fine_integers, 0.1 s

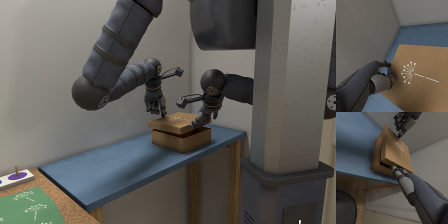R 209 27 81, -4 -29 -96, 100 1 -4, 28, tips 56 104 75, 27 144 97, 4 151 105, -17 145 97, -39 122 87. L 417 157 101, -20 -6 -98, -97 15 19, 0, tips 33 -78 95, 28 -111 121, 5 -40 64, -10 -37 59, -22 -37 55. Base. Camera -552 361 357, 95 -23 -22, -24 -97 -3
20901,2678,8096,20657,20940,-3510,2846,5588,10378,7457,2652,14363,9697,442,15084,10543,-1734,14457,9702,-3929,12175,8696,41679,15669,10081,19251,-22306,-1268,0,3319,-7818,9453,2839,-11077,12133,533,-3986,6430,-989,-3726,5864,-2199,-3722,5479,0,0,0

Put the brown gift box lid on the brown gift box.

21114,2887,7100,20403,20854,-3695,3174,5584,10384,7454,3152,15064,8697,415,15442,10077,-1732,14459,9699,-4035,12366,8414,41113,15586,8375,18822,-22296,-827,0,3318,-7812,9450,3126,-9942,12489,524,-3970,6485,-994,-3732,5858,-2149,-3739,5497,2,0,-4
